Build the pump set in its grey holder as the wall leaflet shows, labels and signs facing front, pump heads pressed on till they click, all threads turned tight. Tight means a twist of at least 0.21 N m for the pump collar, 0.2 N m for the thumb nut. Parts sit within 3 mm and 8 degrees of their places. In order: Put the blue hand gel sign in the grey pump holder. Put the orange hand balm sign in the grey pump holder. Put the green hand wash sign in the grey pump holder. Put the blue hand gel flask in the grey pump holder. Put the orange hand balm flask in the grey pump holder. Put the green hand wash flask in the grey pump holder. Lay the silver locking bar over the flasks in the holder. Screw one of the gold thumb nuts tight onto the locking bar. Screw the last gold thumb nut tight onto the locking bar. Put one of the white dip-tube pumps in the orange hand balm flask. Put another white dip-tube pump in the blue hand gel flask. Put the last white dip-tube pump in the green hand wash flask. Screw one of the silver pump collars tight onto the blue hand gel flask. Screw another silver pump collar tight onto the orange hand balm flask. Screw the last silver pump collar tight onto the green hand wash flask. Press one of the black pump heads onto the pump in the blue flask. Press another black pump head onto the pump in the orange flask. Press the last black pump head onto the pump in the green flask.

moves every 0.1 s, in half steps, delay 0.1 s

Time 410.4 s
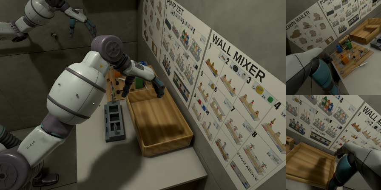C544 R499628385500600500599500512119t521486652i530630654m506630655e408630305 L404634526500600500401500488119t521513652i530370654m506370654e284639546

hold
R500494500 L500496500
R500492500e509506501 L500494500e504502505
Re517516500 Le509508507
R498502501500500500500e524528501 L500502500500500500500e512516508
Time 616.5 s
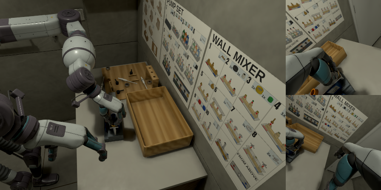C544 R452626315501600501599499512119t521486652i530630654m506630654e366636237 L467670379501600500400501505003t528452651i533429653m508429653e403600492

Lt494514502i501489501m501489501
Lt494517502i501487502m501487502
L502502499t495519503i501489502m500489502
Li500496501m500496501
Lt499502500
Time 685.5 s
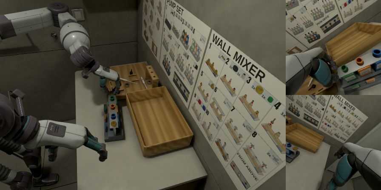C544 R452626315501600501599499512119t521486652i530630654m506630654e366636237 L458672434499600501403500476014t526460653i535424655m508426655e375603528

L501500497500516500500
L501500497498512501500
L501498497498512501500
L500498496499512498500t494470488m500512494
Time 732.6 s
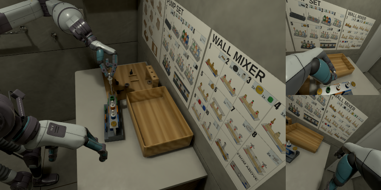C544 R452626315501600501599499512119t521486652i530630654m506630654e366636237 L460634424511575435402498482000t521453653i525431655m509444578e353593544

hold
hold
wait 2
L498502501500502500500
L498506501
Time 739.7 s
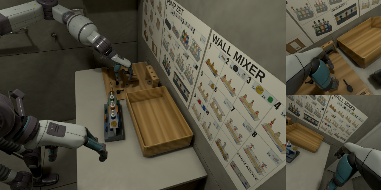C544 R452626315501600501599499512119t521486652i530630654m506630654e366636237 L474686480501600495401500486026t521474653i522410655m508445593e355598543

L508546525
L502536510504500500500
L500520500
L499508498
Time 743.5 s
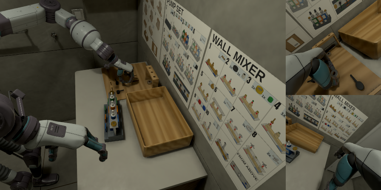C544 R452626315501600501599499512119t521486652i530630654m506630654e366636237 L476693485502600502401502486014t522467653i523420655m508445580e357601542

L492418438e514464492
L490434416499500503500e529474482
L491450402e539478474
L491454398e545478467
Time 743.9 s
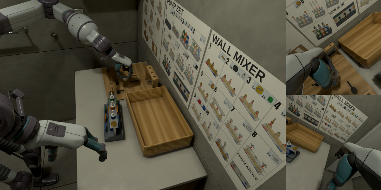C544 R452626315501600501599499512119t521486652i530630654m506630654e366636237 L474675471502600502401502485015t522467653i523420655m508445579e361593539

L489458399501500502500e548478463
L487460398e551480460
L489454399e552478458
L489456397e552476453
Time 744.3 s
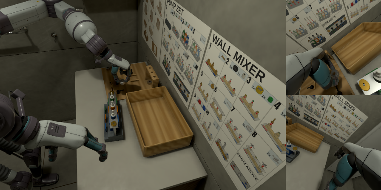C544 R452626315501600501599499512119t521486652i530630654m506630654e366636237 L472666450502600502401502485015t522467653i523420655m508445579e371588531

L489458399e552476451
L491454398e553472444
L489458399501502502500e555474439
L489458397e553474438
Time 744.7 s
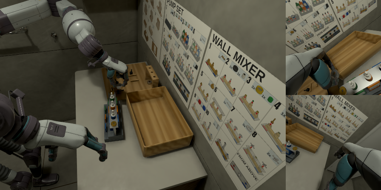C544 R452626315501600501599499512119t521486652i530630654m506630654e366636237 L470658432502600502401502485015t522467653i523420655m508445579e379584524

L489456399e551474434
L489454399e550472430
L490462400e547474429
L488472401e544478428
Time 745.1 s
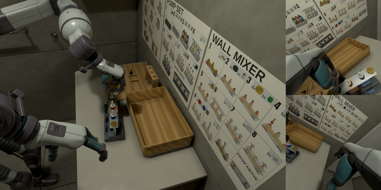C544 R452626315501600501599499512119t521486652i530630654m506630654e366636237 L468649411501600502401502486015t522467653i523420655m508445579e389579510

L492490415
L492526438501500502500
L496552463
L500562483
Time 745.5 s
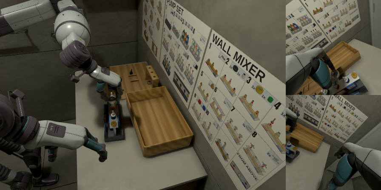C544 R452626314501600501599499512119t521486652i530630654m506630654e366636237 L466649392500600502401501486015t522467653i523420655m508445579e399579496

L500560496e509530494
L501546502e504520499
L498528501e502512499
hold
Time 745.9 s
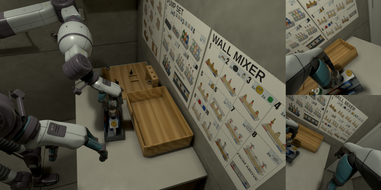C544 R452626315501600501599499512119t521486652i530630654m506630654e366636237 L466659391500600502401501486015t522467653i523420655m508445579e400583495

hold
hold
hold
hold
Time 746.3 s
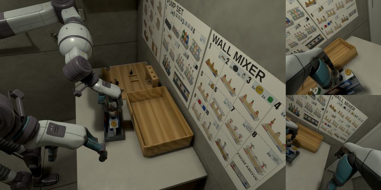C544 R452626315501600501599499512119t521486652i530630654m506630654e366636237 L466661391500600502401501486015t522467653i523420655m508445579e400584495

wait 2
L500502500502500499500t502488497m500499499
L501506502504498499500
L501510502504498500500
L500512500
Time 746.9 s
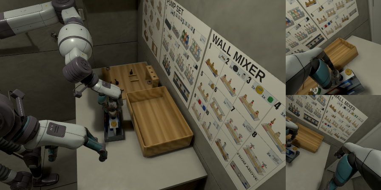C544 R452626315501600501599499512119t521486652i530630654m506630654e366636237 L466662391501600504401501485015t523467653i523420655m508444578e401584494

L500512500
L500512500
L500512500
L500512500
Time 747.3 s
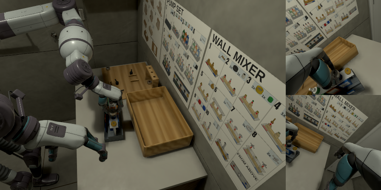C544 R452626315501600501599499512119t521486652i530630654m506630654e366636237 L466664391500600504401501485015t523467653i523420655m508444578e401585493

L500512500
L500512500
L500512500
L500512500
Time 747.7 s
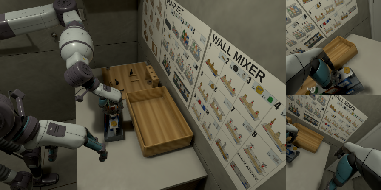C544 R452626315501600501599499512119t521486652i530630654m506630654e366636237 L466667391500600504401501485015t523467653i523420655m508444578e401587493

L500512500
L500512500e501500497
L500510500
hold
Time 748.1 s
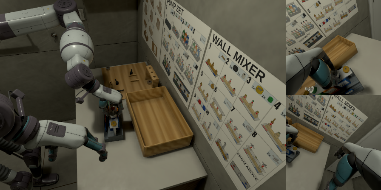C544 R452626315501600501599499512119t521486652i530630654m506630654e366636237 L466668391501600504401501485015t523467653i523420655m508444578e402587493

hold
hold
L503504503496500500500
L501504504492500501500
hold
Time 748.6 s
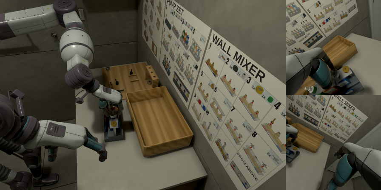C544 R452626315501600501599499512119t521486652i530630654m506630654e366636237 L466668391501600503401501485015t523468653i523420655m508444578e401588495

L501504502496500501500
hold
hold
L500504500500538500500t499488497e483498528
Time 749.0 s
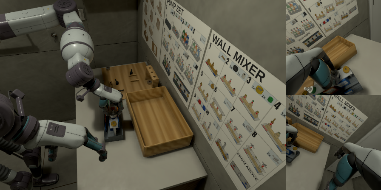C544 R452626315501600501599499512119t521486652i530630654m506630654e366636237 L466668391500600500401500485015t523468653i523420655m508444578e400589495

L499504498500574500500
L500502500497592499500e463496562
L500502500496592500500e469482547
L500498500496582500500e478476531
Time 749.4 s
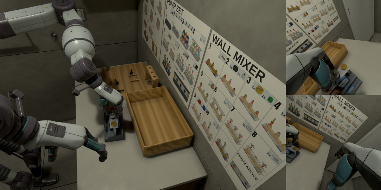C544 R452626315501600501599499512119t521486652i530630654m506630654e366636237 L466669391500600502403500526015t522467653i523420655m508444578e396588503

L501498497496570501500
L501498497496560501500t500490498i501510498
L500498500498522501500t500496499i500504499e496518510
L498500501498476501500t500501500i501500500e497542510
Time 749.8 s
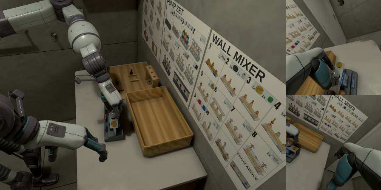C544 R452626314501600501599499512119t521486652i530630654m506630654e366636237 L465669390500600501429499570015t522467653i523420655m508444578e393585507

L496502500498446501500i500499500e500566506
L498502501500432500500e505588496
L500502500503414501500t501500500i500499500e517588474
L500502500503400501500t501502500i500499500
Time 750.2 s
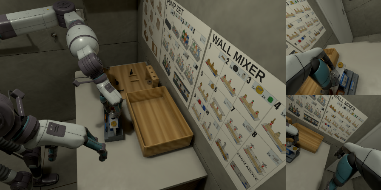C544 R452626315501600501599499512119t521486652i530630654m506630654e366636237 L465669391500600500409500541018t522469653i523417655m508444578e394601507

L499502498504390499500i499498499
L499502498506386500500t499499500i500502499m500502515e554512405
L499502496506384500500t499495501i500501500
L500500496506384500500t499495500i500499500m500501512e552496384
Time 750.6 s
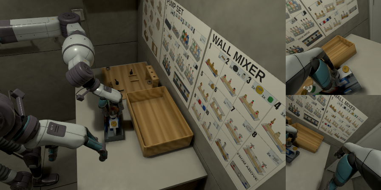C544 R452626315501600501599499512119t521486652i530630654m506630654e366636237 L465669391499600498403499475019t522470653i523417655m508445581e400606495

L499500496505384502500t499500500i499500500e548450379
L499496496505398502500t500497499i500505499m500500499e539406389
L499494498506470500500t501494498i501511498m500500496e515402451
L501496502504550499500t502489497i502512497e490428523
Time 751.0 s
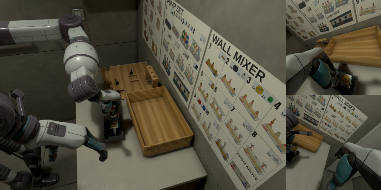C544 R452626315501600501599499512119t521486652i530630654m506630654e366636237 L465669390500600498454499411015t521467653i523417655m509446592e410594473

L500496504500598500500t502491498m500500496
L498496505498612501500t501490498i502512497m500500496
L501496504497616499500m500500496
L503496501497618499500m500500496e447498610
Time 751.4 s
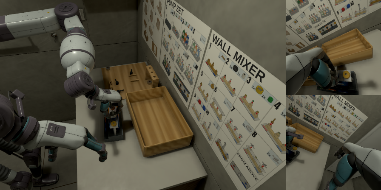C544 R452626315501600501599499512119t521486652i530630654m506630654e366636237 L465669390499600501409500459014t523467653i523419654m509446587e403589490

L500496500495610498500t499489498m500500496e448496596
L500494500495600498500
L501494502495590498500m500500496e465498557
L503494501494578500500
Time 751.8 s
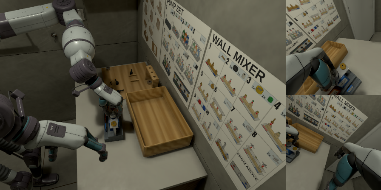C544 R452626315501600501599499512119t521486652i530630654m506630654e366636237 L465669390500600502405499533014t522467653i523419655m509446582e395588504

L503494501494568500500
L504494500496564500500t499490498m500499498e489498515
L503494501496532500500t500495499i501505499m500499500e493512509
L502494499498482501500t500500499i500499500m500500501e496540510
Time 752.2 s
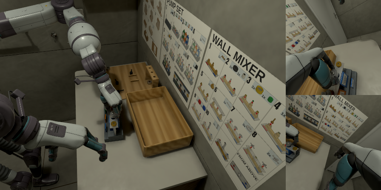C544 R452626315501600501599499512119t521486652i530630654m506630654e366636237 L465669391500600502431499572015t523467653i523419655m509445579e393588508

L500498500498446501500t500500499e500568506
L500500500500432500500e505586496
L501500502502418499500t500501501i499499500e514572477
L500500500502406499500t500502501
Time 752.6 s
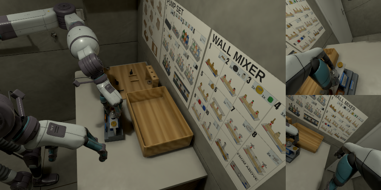C544 R452626315501600501599499512119t521486652i530630654m506630654e366636237 L465669391499600500409499542016t522468653i523417655m509446580e393603507

L499502498504396500500t501503501i500497500
L499502496504388500500t499498500i500501500m500500510e553510407
L499500496506384500500t499494500i500505500m500500513
L499500496506384500500i500505500e552504384
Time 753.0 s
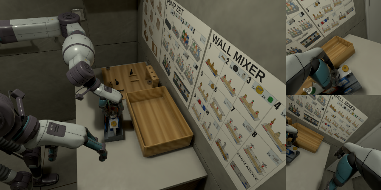C544 R452626315501600501599499512119t521486652i530630654m506630654e366636237 L465669391500600498405499469018t522469654i523416655m509446586e402607491

L499502496505384502500t500499500i500502500e551464380
L499500496505388502500t502495499i501504499m499500500e544416383
L499498498507452501500t502491498i501508498m500500496e521400435
L502494499504536500500t503487497i502512497e495418509
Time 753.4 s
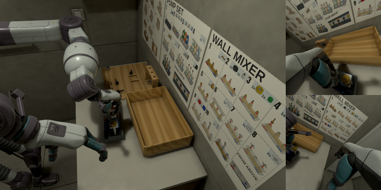C544 R452626315501600501599499512119t521486652i530630654m506630654e366636237 L465669390500600498453499411015t521467654i523418655m508446593e410595473

L500496504502592499500t502488497m500500496
L500496504497610499500t502488497i502513497m500500496
L501496504497616499500t501488497m500500496
L503496501497616499500t500488497m500500496e449498609
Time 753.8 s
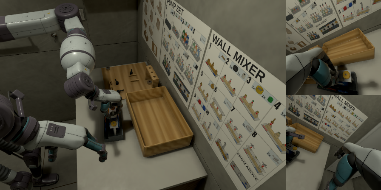C544 R452626315501600501599499512119t521486652i530630654m506630654e366636237 L465669391499600501410500456013t523465653i523418655m509446587e404589489

L502496499495610498500m500500496e449498598
L502494499493602499500
L500494500494594500500m500500496e461496563
L503494501496580500500
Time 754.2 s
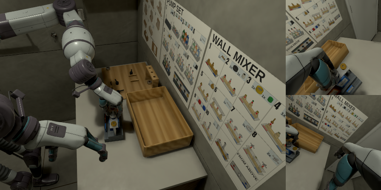C544 R452626315501600501599499512119t521486652i530630654m506630654e366636237 L465669390500600502405499530013t522465653i523418655m509445583e395589504

L504494499496568500500
L504494499494562500500m500499498e488498518
L502492499494538500500t500493498i501507498m500499499e492508512
L502494499496492501500t500499500i500501500m500500501e496536510
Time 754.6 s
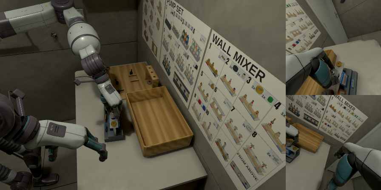C544 R452626315501600501599499512119t521486652i530630654m506630654e366636237 L465670391500600501430499571014t523466653i523419655m509445579e392588508

L500496500499452503500t500501500i500499500e500564504
L500498500500434500500i500499500e503582497
L500498500502420499500t501500500i500499500e513576480
L498502501503408501500t501500500i500499500
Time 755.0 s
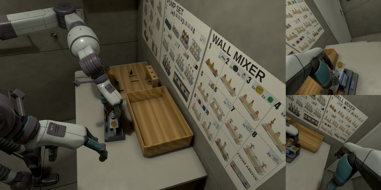C544 R452626315501600501599499512119t521486652i530630654m506630654e366636237 L465669391500600500414500551017t522468654i523417655m509445581e392599509

L499504498503396501500t500504500i499496500
L500502496504388500500t499500500i499499500m500501503e550512411
L499502496504384500500t499494500i501506500m500500512
L499500496506384500500e553510386
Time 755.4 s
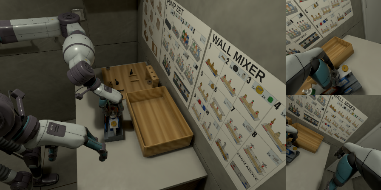C544 R452626315501600501599499512119t521486652i530630654m506630654e366636237 L465669391499600498401499483020t522470654i522414655m509445581e399607497

L497504497507384501500t500497500i501507500e551472380
L499500496508384503500t501495499i500505499e548426379
L501498497507410501500t502491497i501509497m500500498e533426405
L499500498505454502500t503486496i502513496m500501496
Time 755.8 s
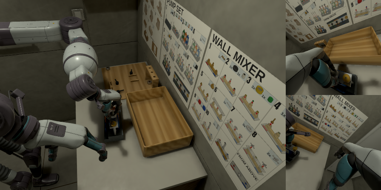C544 R452626315501600501599499512119t521486652i530630654m506630654e366636237 L465669390500600498445498417015t520467654i523418656m509445593e409602476

Lt503486496
Lt503487497i502514496m500500496
Lm500500496
Lm500500496
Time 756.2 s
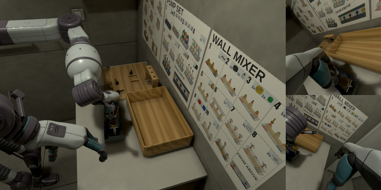C544 R452626315501600501599499512119t521486652i530630654m506630654e366636237 L465669390500600500462500407013t521465653i523418655m509446588e411598470

Lm500500496
L501498497
Lm500500496
hold
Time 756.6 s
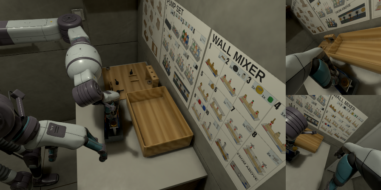C544 R452626315501600501599499512119t521486652i530630654m506630654e366636237 L465669390499600500462500407013t521466653i523418655m509446583e411598469

Li502513497m500500497
hold
L500496500500510500500m500499498
L500496500499550498500e490472539
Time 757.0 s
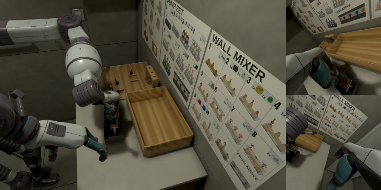C544 R452626315501600501599499512119t521486652i530630654m506630654e366636237 L465669390499600500462500407013t521466653i523418655m509446580e411598469

L502498499497590499500
L501496502497610499500e465462596
L501496502497616499500e456470606
L502496499495616498500e451478608
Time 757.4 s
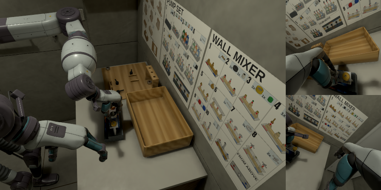C544 R452626315501600501599499512119t521486652i530630654m506630654e366636237 L465669390499600502415500447014t522465653i523418655m509445579e405590486

L502498499495614498500
L502496499493608499500e450498591
L502496499494600500500e457486569
L501494497494586500500e469474545
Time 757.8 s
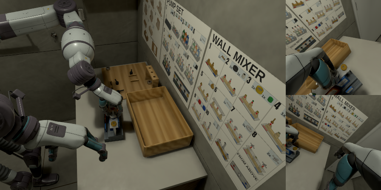C544 R452626315501600501599499512119t521486652i530630654m506630654e366636237 L465669390500600502403500523014t522466653i523418655m509445579e396588503

L501494497494572500500
L501496497494564500500
L501494497496554500500t500490498i501511498e492502512
L501494497496516501500t500496499i500504499e497518508
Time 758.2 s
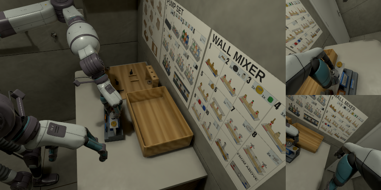C544 R452626315501600501599499512119t521486652i530630654m506630654e366636237 L465670390500600501427499568014t522466653i523419655m509445579e393586507

L499496498498470501500t500501500i500499500e499546507
L497500499499442503500e501572504
L500500500500428500500t501500500i500499500e506590493
L501504502503412501500t501500500i500499500e519586471
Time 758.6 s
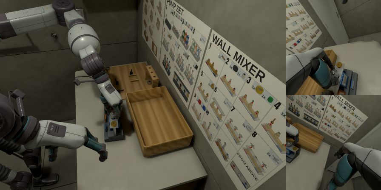C544 R452626315501600501599499512119t521486652i530630654m506630654e366636237 L465669390500600500418500557017t521468654i523417655m509445579e393594508

L500506500503398501500t501502500i500497500
L501502497504390500500t500504500i499495500m500501504
L499502498506384500500t499496500i500505500m500501514e553514401
L499500498506382500500t499493500i501508500
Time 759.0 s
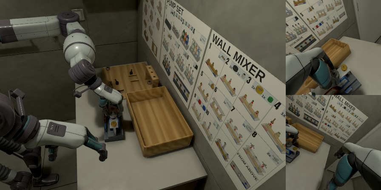C544 R452626315501600501599499512119t521486652i530630654m506630654e366636237 L465669390499600498400499494020t522470654i523414655m509445579e398606499

L499502498506382500500e552496382
L497504497507382501500t501497499i501505499e551450380
L499498496507402501500t502494498i501509497m500500499e539406394
L499498498506476500500t502489497i501513496m500501496e514406460
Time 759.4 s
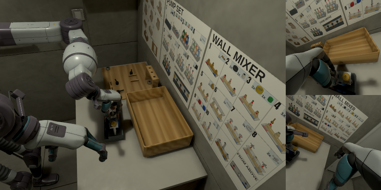C544 R452626315501600501599499512119t521486652i530630654m506630654e366636237 L465669390500600498437498423015t520467654i523418656m509446592e408605478

L500496500504554499500t502488497i502515496e489430530
L498500505500600500500m500500496
L498496505497612499500m500500496
L500498504497614499500m500500496
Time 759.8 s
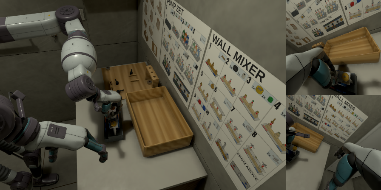C544 R452626314501600501599499512119t521486652i530630654m506630654e366636237 L465669390499600501417500444013t522465653i523419655m509446588e405590485

L501498502497614497500m500500496e447498610
L503496501495608498500
L501496502493600499500m500500496e455496576
L501496502494588500500
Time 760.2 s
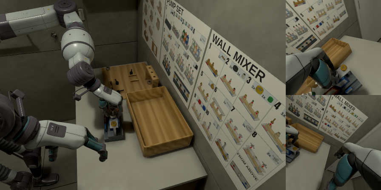C544 R452626315501600501599499512119t521486652i530630654m506630654e366636237 L465669390500600502401500510013t523466653i523419655m509446583e398590499

L503496501496576500500
L504496500496566500500m500499498e484496524
L504494500496560500500t499489497i501512497
L504494500496524500500t500495499i501505499m500499500e492518512
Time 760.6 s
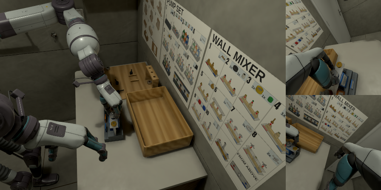C544 R452626315501600501599499512119t521486652i530630654m506630654e366636237 L465670390500600502425499567013t523466653i523420655m509446580e393588507

L503498501496476501500t500499500i500499500m500501501e496548510
L501498502499444503500t500499500e500570504
L501502502501430502500t500499500i500498500e506588493
L501500502502416499500t500501500i500499500e517570472
